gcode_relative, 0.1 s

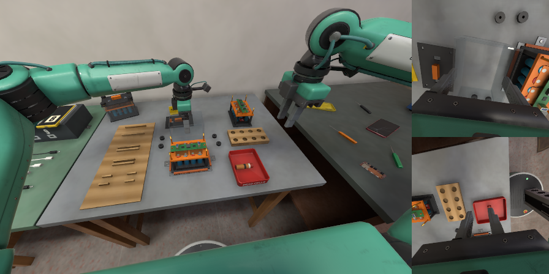R 429 -298 204, 0 0 -100, -100 0 0, 31. L 605 2 85, 0 0 -100, -100 0 0, 94. Base. Head -8 45. Camera 136 -13 457, 70 -10 -71, -14 -99 0

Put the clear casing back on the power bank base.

T2 G91 G1 X-0.3 Y0.1 Z21.9 A0.0 B0.0 C0.0 S87.7
